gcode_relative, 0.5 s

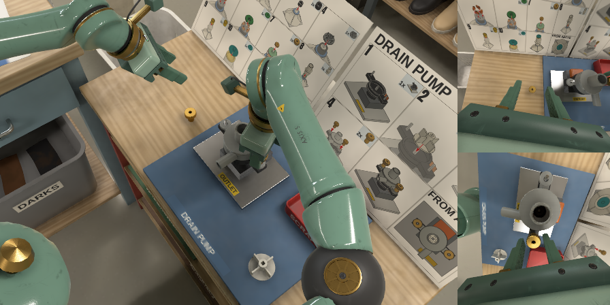R 608 5 139, 0 1 -100, 99 17 0, 36. L 637 246 180, 53 -26 -81, -43 -90 1, 49. Base. Camera 255 -184 831, 40 30 -87, 62 -78 2

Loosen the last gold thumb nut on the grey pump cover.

T1 G91 G1 X0.7 Y-0.3 Z-0.3 A-0.6 B0.3 C-59.8 S36.2
